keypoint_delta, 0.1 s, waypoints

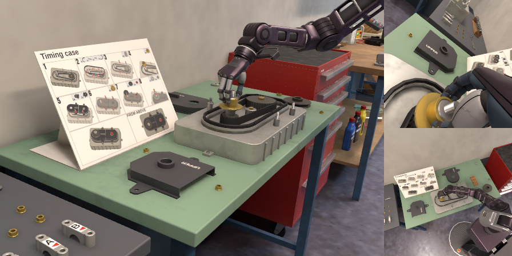R 135 318 1176, 0 100 1, -72 0 -69, 31, tips 13 17 104, 20 60 105, 5 61 105, -9 36 47, -18 35 43. Base. Camera 455, 2 33 94, 100 -7 0

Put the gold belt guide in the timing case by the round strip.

R500523500490499491510499511t501518496i499492498m500492497r501499500l501499501 B500500500
